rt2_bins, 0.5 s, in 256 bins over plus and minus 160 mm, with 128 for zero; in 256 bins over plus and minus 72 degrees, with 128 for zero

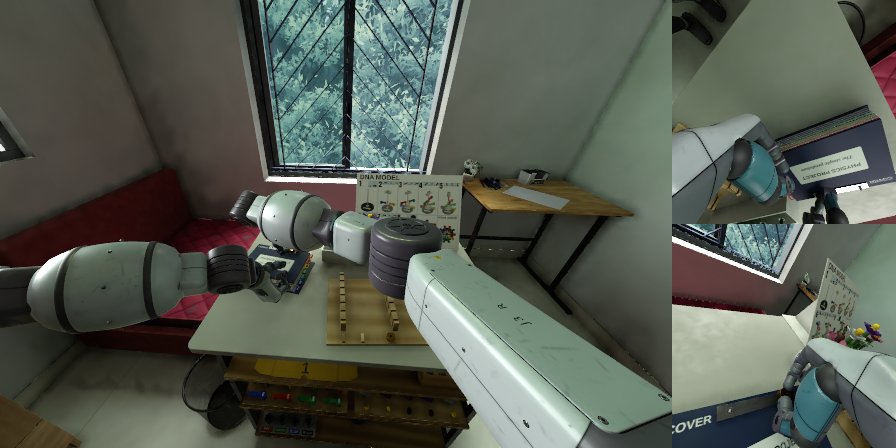R 883 157 54, 1 0 -100, 56 -83 1, 3, tips 25 42 133, 27 75 135, 9 56 79. L 763 167 77, 94 -25 -25, 30 19 94, 0, tips 22 -43 153, 24 -74 155, 9 -54 93. Base. Head 0 32. Camera 240 0 574, 85 0 -53, 0 -100 0

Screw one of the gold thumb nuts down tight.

0 129 127 128 128 128 150 244 127 122 130 127 134 131 128 128 128 128 128 128 128 128 128 239 128 128 128 128 129 128 128 128 128 128 128 128 128 128
